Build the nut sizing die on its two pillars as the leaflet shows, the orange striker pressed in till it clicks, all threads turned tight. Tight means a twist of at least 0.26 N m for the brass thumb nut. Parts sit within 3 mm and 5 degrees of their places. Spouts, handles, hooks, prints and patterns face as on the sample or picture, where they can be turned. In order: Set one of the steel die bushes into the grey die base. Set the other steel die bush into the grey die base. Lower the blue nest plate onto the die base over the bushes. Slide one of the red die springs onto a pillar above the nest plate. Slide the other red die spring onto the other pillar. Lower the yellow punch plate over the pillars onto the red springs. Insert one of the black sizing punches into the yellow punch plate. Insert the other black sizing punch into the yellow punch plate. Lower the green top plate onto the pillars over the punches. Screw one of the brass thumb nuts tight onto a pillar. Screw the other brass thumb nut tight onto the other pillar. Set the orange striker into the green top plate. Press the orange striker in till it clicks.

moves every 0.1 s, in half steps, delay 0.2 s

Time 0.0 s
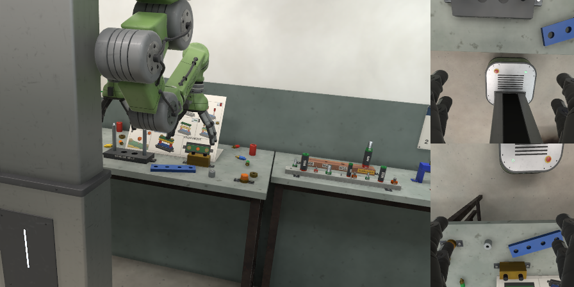C517 R488576515500600500402500522126t518426647i518574647m482574647r482426647e468541446 L419577544500600500598500478126t518574647i518426647m482426647r482574647e379542484

hold
R499494497 L499494497
R499480497e500480500 L499480497e500480500
R498462499e500464500 L498464499e500464500
R500450500e500456500 L500450500e502456501
R501452498e500456500 L498450499e500456500
R499458497e500458500 L499456497e500458500
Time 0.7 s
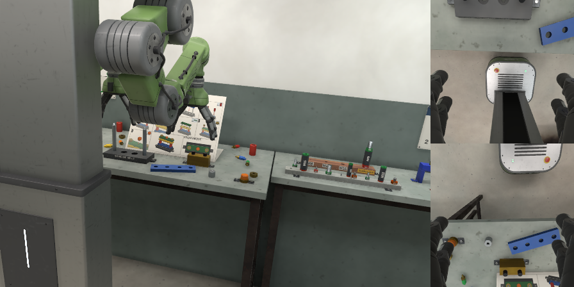C517 R487571515500600500402500522126t518426647i518574647m482574647r482426647e468537446 L418571544500600500598500478126t518574647i518426647m482426647r482574647e379538484

R498472499e500470500 L499472497e499468497
Le498484499
L500498500
hold
hold
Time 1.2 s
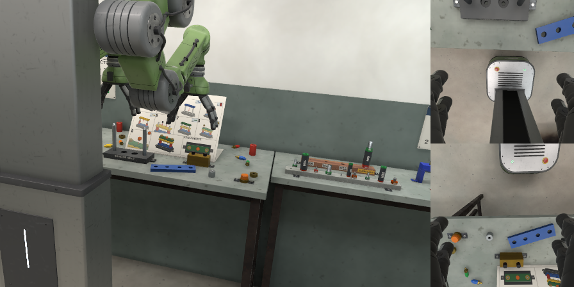C517 R487564515500600500402500522126t518426647i518574647m482574647r482426647e468529446 L418564544500600500598500478126t518574647i518426647m482426647r482574647e379529484

hold
R508512511500508500500t500504500i500496500m500496500r500504500 Lt500495500i500505500m500505500r500495500
R516528525500518500500t500510500i500490500m500490500r500510500 Lt500490500i500510500m500510500r500490500
R529548543500524500500t500512500i500488500m500488500r500512500 Lt500488500i500512500m500512500r500488500
R540566557501528498500t500510500i500489500m500489500r500511500e517548557 Lt500490500i500511500m500511500r500489500
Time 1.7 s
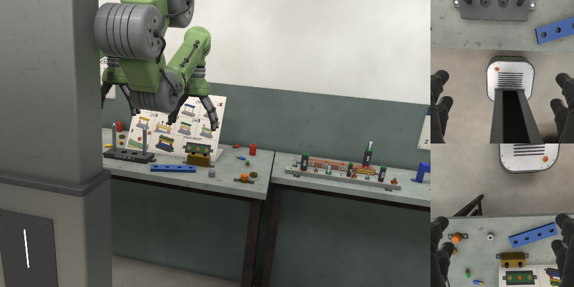C517 R489566516500600500403500525126t518428647i518571647m482571647r482429647e468530447 L419564544500600500598500478126t518571647i518429647m482429647r482571647e379529484

R547578570501532498500t500507500i500489500m500489500r500511500e521544563 Lt500493500i500511500m500511500r500489500
R549582574503534499500t500506500i500489500m500489500r500511500e523540564 Lt500495500i500511500m500511500r500489500
R549584574503534499500t500505500i500489500m500489500r500511500e525542563 Lt500495500i500511500m500511500r500489500
R547584570503532499500t500506500i500489500m500489500r500511500e526542561 Lt500494500i500511500m500511500r500489500
R543584564503528499500t500507500i500489500m500489500r500511500e525538556 Lt500493500i500511500m500511500r500489500
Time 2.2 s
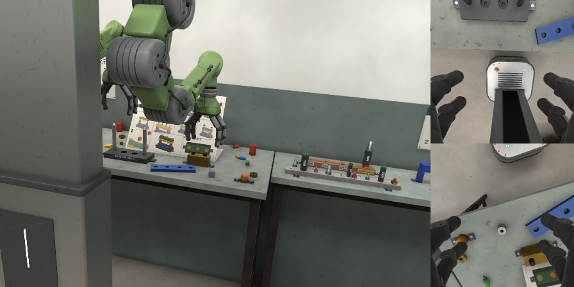C517 R500584533500600499414500551094t518443647i518553647m482553647r482447647e473540462 L419564544500600500598500478095t518557647i518447647m482447647r482553647e379529484

R540582557505524498500t500508500i500489500m500489500r500511500e522534548 Lt500492500i500511500m500511500r500489500
R528568542504514497500t500509500i500489500m500489500r500511500e516528533 Lt500491500i500512500m500512500r500488500
R515548524504506497500t500509500i500488500m500488500r500512500 Lt500491500i500512500m500512500r500488500
R505526507503502499500t500509500i500488500m500488500r500512500 Lt500491500i500511500m500511500r500489500
Rt500508500i500489500m500489500r500511500 Lt500491500i500505500m500505500r500495500
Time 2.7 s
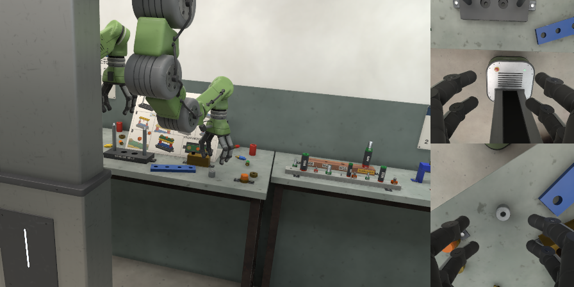C517 R509604547500600499425501566067t518454647i518538647m482538647r482462647e480549476 L419564544500600500598500478067t518546647i518463647m482463647r482537647e379529484

Rt500511500i500494500m500494500r500506500 Lt500489500i500505500m500505500r500495500
Rt500512499i500496499m500496499r500504499 Lt500495500i500502500m500502500r500498500
Rt500502499i500497499m500497499r500503499 Lt500491498i500516496m500516496r500484496
Rt500508498i500485496m500485496r500515496 Lt500497500i500501500m500501500r500499500
Rt500503500i500499500m500499500r500501500 Lt500495499i500505499m500505499r500495499
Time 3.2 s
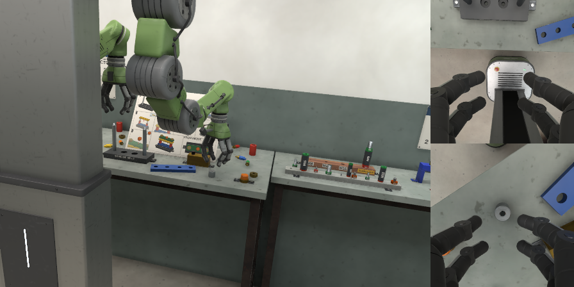C517 R510607548500600500426500567040t518470647i518526647m482526647r482474647e480550477 L419564544500600500598500478045t518533647i518472647m482472647r482528647e379529484

R500506500i500502501m500502501r500498501 Lt500498500i500493501m500493501r500507501
R499518502t500502501
R499530502 Lt500500501
R500536500
R500532500
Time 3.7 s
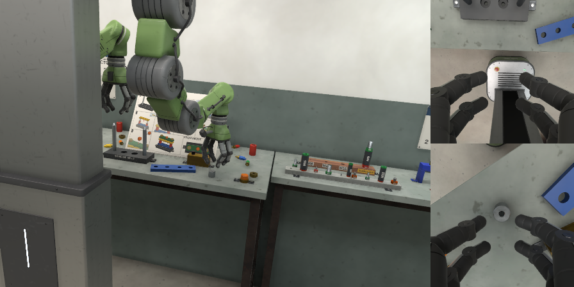C517 R510609548500600500426500567034t518474646i518524647m482524647r482476647e480551477 L419564544500600500598500478038t518528646i518473646m482473646r482527646e379529484

R501524498
R499516497
hold
hold
hold
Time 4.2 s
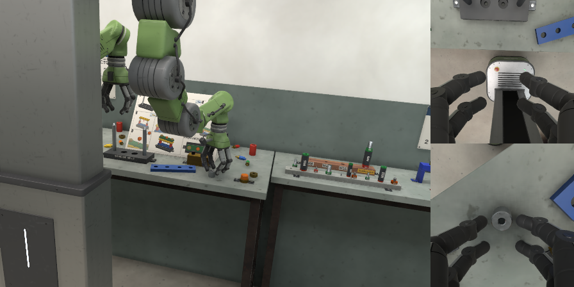C517 R510616548500600500426500567034t518475647i518525647m482525647r482475647e480552477 L419564544500600500598500478040t518528647i518472646m482472646r482528646e379529484

hold
hold
R497498496
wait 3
Rt500505500i500495500m500495500r500505500
hold
Rt500505500i500494500m500494500r500506500
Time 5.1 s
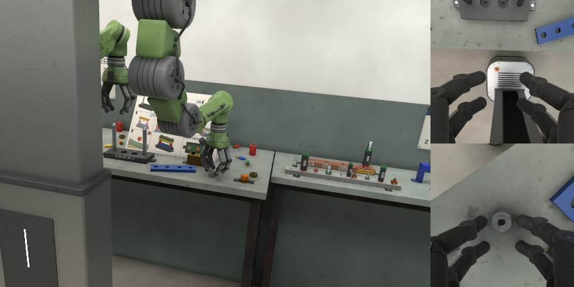C517 R510616548500600500426500567034t518475647i518525647m482525647r482475647e480553477 L419564544500600500598500478040t518528647i518472646m482472646r482528646e379529484

Rt500505500i500494500m500494500r500506500
Rt500505500i500494500m500494500r500506500
R498498499500498500500t500500499i500499500m500494500r500506500
Rm500494500r500506500
Ri500500499m500494500r500506500
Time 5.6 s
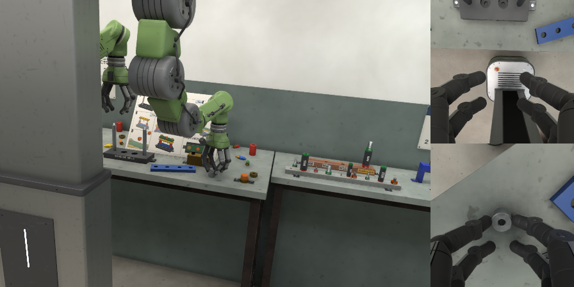C517 R510616548500600500426500567022t518481647i518519648m482516647r482484647e480553477 L419564544500600500598500478040t518528647i518472646m482472646r482528646e379529484

Rm500494500r500506500
Rt500499501m500494500r500506500
Rm500494500r500506500
Rt500502500i500494499m500496498r500504498
Rt500508497i500487496m500490495r500510495
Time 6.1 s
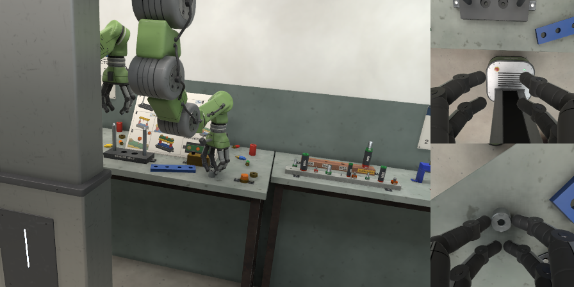C517 R510616548500600500425500566025t518479647i518520647m482508647r482492647e480552477 L419564544500600500598500478040t518528647i518472646m482472646r482528646e379529484

R501496498t500513496i500482494m500485492r500515492
R502488496500502500500t500512496
R503476495
R511456488
R521436482
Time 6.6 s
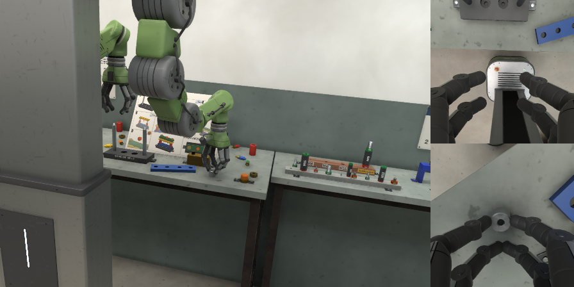C517 R510615548500600500426500567020t518481646i518517647m482506646r482494646e480552477 L419564544500600500598500478040t518528647i518472646m482472646r482528646e379529484

R532418474
R537408468
R538402466
R538400466
R539404469
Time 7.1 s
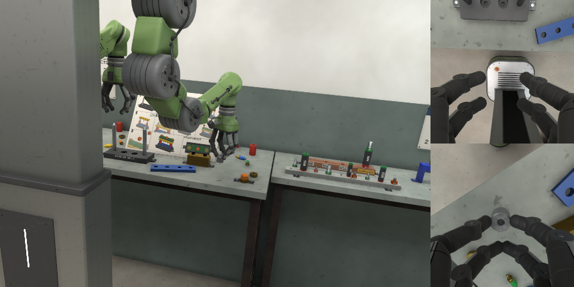C517 R517596542500600501426499567020t518481646i518517647m482506646r482494646e481548475 L419564544500600500598500478040t518528647i518472646m482472646r482528646e379529484

R536414471
R526432477e509452500
R517452484
R507476490
Re500488500 Le500504500
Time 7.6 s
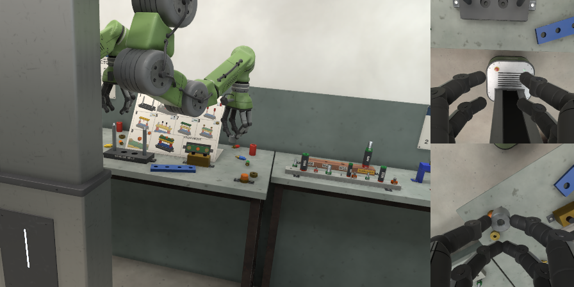C517 R526575535500600501426499567020t518481646i518517647m482506646r482494646e484537475 L419563544500600500598500478040t518528647i518472646m482472646r482528646e379529484

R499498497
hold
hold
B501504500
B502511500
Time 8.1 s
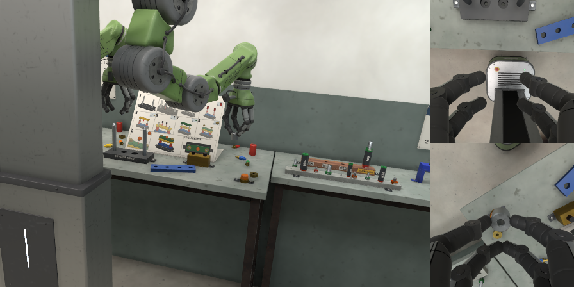C517 R527574535500600500426500567020t518481646i518517647m482506646r482494646e484534474 L419564544500600500598500478040t518528647i518472646m482472646r482528646e379529484

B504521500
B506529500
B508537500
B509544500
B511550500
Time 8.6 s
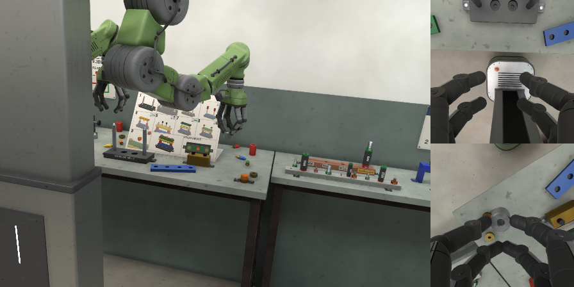C517 R519574538499600500426499567020t518481646i518517647m482506646r482494646e477533477 L411564547500600500598500478040t518528647i518472646m482472646r482528646e372529487

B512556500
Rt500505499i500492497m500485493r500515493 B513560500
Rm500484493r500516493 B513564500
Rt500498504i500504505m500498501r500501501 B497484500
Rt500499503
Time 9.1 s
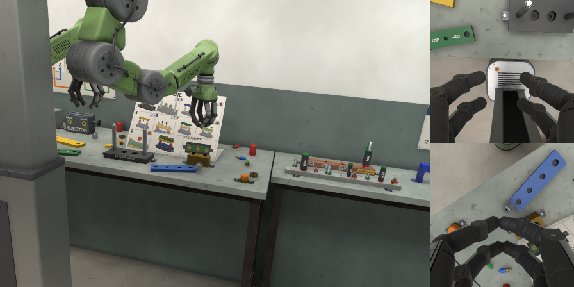C517 R492574551500600500426500567000t518490644i518503642m482505646r482495646e453533489 L384564560500600500598500478040t518528647i518472646m482472646r482528646e347529498

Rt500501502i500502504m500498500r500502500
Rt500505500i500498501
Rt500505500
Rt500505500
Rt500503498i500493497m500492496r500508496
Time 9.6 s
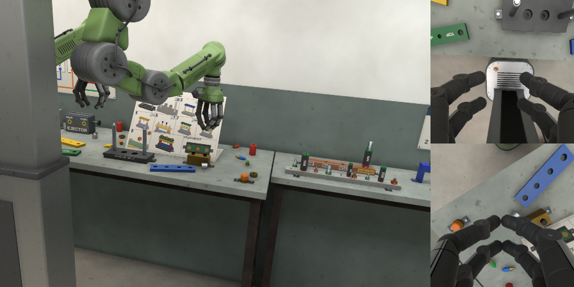C517 R505576546497600501426498567000t518492647i518506647m482506648r482493648e457534489 L397563554498600501598502478040t518528647i518472646m482472646r482528646e351529497

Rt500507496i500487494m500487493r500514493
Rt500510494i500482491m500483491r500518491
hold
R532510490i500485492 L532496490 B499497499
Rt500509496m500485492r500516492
